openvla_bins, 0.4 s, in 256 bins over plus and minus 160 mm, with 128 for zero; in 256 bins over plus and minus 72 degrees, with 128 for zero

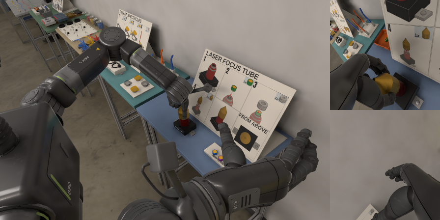R 150 36 358, 38 -52 76, 92 9 -39, 96, tips 15 -12 123, 21 106 124, 4 106 125, -13 107 122, -28 104 102. L 78 8 973, 14 74 66, 11 65 -75, 39, tips 15 -19 124, 24 -72 125, 6 -73 125, -10 -40 64, -21 -39 57. Base. Camera 756, -14 -74 -66

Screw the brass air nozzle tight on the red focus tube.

128 128 128 128 128 128 255 128 128 128 128 128 128 128 128 128 128 128 128 128 128 128 128 129 128 139 191 184 64 129 126 128 128 130 128 128 130 128 128 128 125 128 128 126 128 128 128
